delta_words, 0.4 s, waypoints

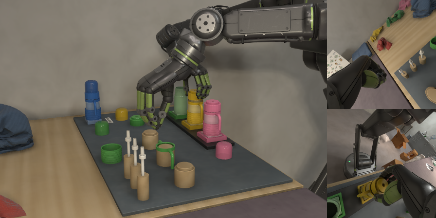R 112 329 1316, -1 100 1, 88 1 -48, 46, tips 14 16 124, 22 77 126, 4 78 125, -13 71 122, -27 73 110. L -18 254 779, 0 100 1, 98 0 18, 0, tips 15 -41 124, 22 -51 126, 4 -50 125, -12 -51 121, -28 -53 110. Base. Camera 470, 0 28 96, 100 1 0

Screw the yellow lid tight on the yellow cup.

R right 1 down 3 near 1 cw 49 tipleft 1 close 15t504538488i499475494m501485496r500499500l500499500 L up 1 away 1 open 1t500497499i500503499m500500500r500500500l500500500 B500500500
